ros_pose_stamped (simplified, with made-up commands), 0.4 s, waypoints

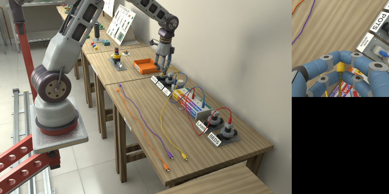R 815 134 1050, -3 9 -100, 83 56 2, 0, tips 18 -5 145, 18 4 145, -18 8 147, -18 -8 146. Base. Camera 240 -952 1602, 35 78 -51, 92 -40 2
pose: {position: {x: 0.8148, y: 0.1341, z: 1.0502}, orientation: {x: -0.470, y: -0.881, z: -0.030, w: 0.036}}
gripper: {position: 0.0000}
thumb: {thumb_x: 0.0184, thumb_y: -0.0045, thumb_z: 0.1445}
index: {index_x: 0.0184, index_y: 0.0043, index_z: 0.1451}
middle: {middle_x: -0.0184, middle_y: 0.0084, middle_z: 0.1465}
ring: {ring_x: -0.0184, ring_y: -0.0085, ring_z: 0.1464}
base: {forward: 0.0000, left: 0.0000, turn_left: 0.000}

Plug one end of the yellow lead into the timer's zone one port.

pose: {position: {x: 0.8987, y: 0.1160, z: 1.0378}, orientation: {x: -0.367, y: -0.918, z: 0.051, w: -0.142}}
thumb: {thumb_x: 0.0184, thumb_y: 0.0266, thumb_z: 0.1215}
index: {index_x: 0.0184, index_y: -0.0394, index_z: 0.1057}
middle: {middle_x: -0.0184, middle_y: -0.0395, middle_z: 0.1046}
ring: {ring_x: -0.0184, ring_y: 0.0393, ring_z: 0.1055}
base: {forward: 0.0000, left: 0.0002, turn_left: 0.000}
